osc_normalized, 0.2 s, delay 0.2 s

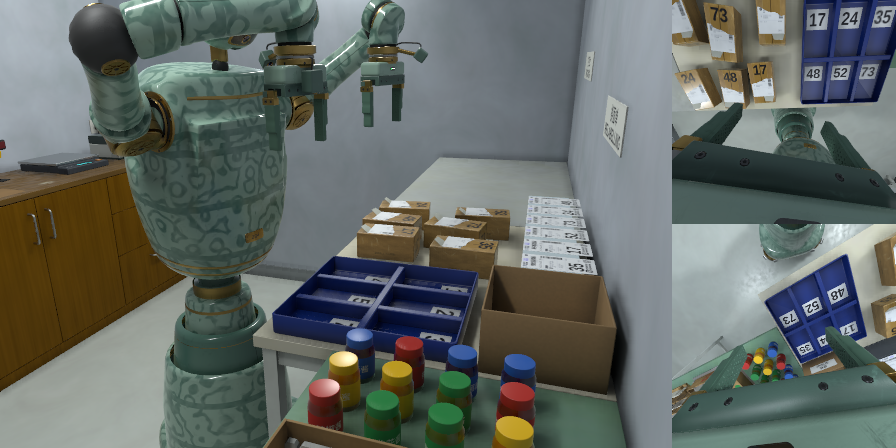R 433 -145 352, 0 0 -100, 0 100 0, 110. L 405 179 354, 0 0 -100, 0 -100 0, 110. Base. Camera 1016 -831 475, -57 77 -30, 81 59 -2

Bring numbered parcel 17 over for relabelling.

[0.000, 0.000, 0.000, 0.000, 0.000, 0.000, -1.00, 0.000, 0.000, 0.000, 0.000, 0.000, 0.000, -1.00, 0.039, 0.022, -0.167]
